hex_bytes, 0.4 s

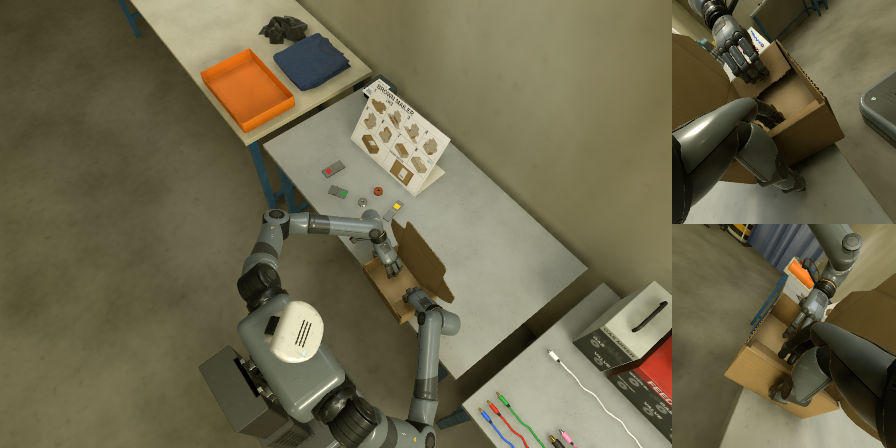R 230 1580 494, -6 99 15, -48 -16 86, 43, tips 16 17 124, 26 76 124, 6 77 124, -15 73 121. L 136 1620 675, 2 100 -1, -59 2 81, 84, tips 17 3 123, 28 -96 125, 6 -98 124, -17 -97 121. Base. Camera 2438, -3 88 47, 100 3 0

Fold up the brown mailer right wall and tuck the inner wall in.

7FD7BD9389E27FA804BFB7F68077FE7FE8038008007F48008008008008008008008008008001E27FF80080D80080080080080F7FD800800800800800800
